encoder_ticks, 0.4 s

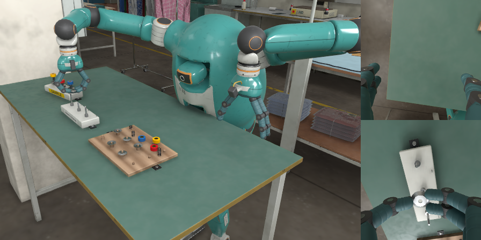R joints 102 81 -75 103 100 -87 -119, 496 -292 100, 0 1 -100, -96 27 0, 17, tips 0 -20 130, 12 14 130, -12 14 131. L joints 86 111 -56 128 -70 87 -48, 352 361 140, 0 0 -100, 0 -100 0, 126, tips 0 75 145, 12 -74 147, -12 -74 147. Torso joints 427. Camera 1068 763 531, -67 -60 -43, -67 74 2
3210,2966,1198,3220,3191,1056,699,17,0,-20,130,12,14,130,-12,14,131,3029,3306,1413,3509,1250,3035,1506,126,0,75,145,12,-74,147,-12,-74,147,427

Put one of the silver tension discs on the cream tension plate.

3198,3026,1182,3227,3196,1074,552,13,0,-17,129,12,12,130,-12,12,130,3027,3304,1411,3509,1248,3034,1507,126,0,75,145,12,-74,147,-12,-74,147,428
